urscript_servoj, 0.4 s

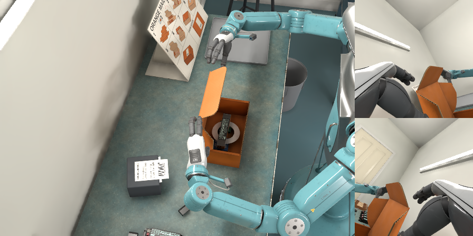R joints 67 39 -46 86 140 -45 -59, 585 -71 1024, 7 85 -53, 29 49 82, 91, tips 16 -6 125, 21 101 125, 4 100 125. L joints 56 42 -14 73 131 -76 -50, 576 242 1025, 3 -85 -52, -38 47 -79, 91, tips 16 6 125, 21 -100 126, 4 -101 125. Torso joints 205. Base. Camera 429 959 2114, 18 -57 -80, -97 -24 -5
servoj([1.1760, 0.6775, -0.7996, 1.5007, 2.4494, -0.7911, -1.0352]) # right
rq_move(12) # right
set_thumb([0.016, -0.006, 0.125]) # right
set_index([0.021, 0.101, 0.125]) # right
set_middle([0.004, 0.100, 0.125]) # right
servoj([0.9849, 0.7271, -0.2474, 1.2774, 2.2925, -1.3247, -0.8740]) # left
rq_move(12) # left
set_thumb([0.016, 0.006, 0.125]) # left
set_index([0.021, -0.100, 0.126]) # left
set_middle([0.004, -0.101, 0.125]) # left
set_torso([0.205])
set_base([0.000, 0.000, 0.0000])

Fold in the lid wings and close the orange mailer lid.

servoj([1.1313, 0.6191, -0.7955, 1.5402, 2.4277, -0.7129, -1.0493]) # right
rq_move(37) # right
set_thumb([0.015, -0.002, 0.125]) # right
set_index([0.021, 0.095, 0.125]) # right
set_middle([0.004, 0.094, 0.126]) # right
servoj([0.9059, 0.6859, -0.2243, 1.3919, 2.2795, -1.2220, -0.8802]) # left
rq_move(42) # left
set_thumb([0.015, 0.000, 0.125]) # left
set_index([0.021, -0.097, 0.125]) # left
set_middle([0.004, -0.093, 0.125]) # left
set_base([0.000, 0.000, -0.0001])
